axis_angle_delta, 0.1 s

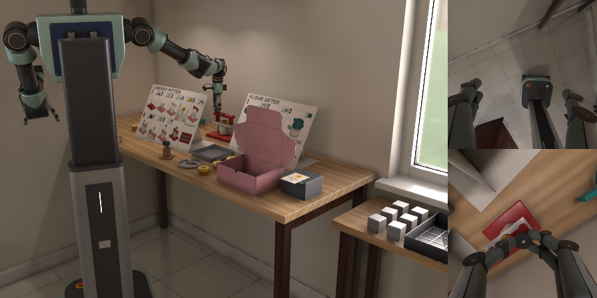R 412 -676 147, 0 1 -100, 99 -16 0, 16, tips 0 -17 144, 12 17 146, -12 15 146. L 472 211 159, 0 0 -100, 0 -100 0, 126, tips 0 75 145, 12 -74 147, -12 -74 147. Base. Camera -2021 75 796, 90 -29 -32, -31 -95 -1

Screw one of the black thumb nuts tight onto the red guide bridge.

right position: 0.1 0.3 0.0; rotation: -0.02 0.01 -1.00 28.5; gripper: 0.1; thumb: 0.0 2.4 -1.3; index: 0.0 -2.1 -0.8; middle: 0.0 -1.8 -0.8
left position: 0.0 0.1 0.0
base: 0.0 0.0 0.0
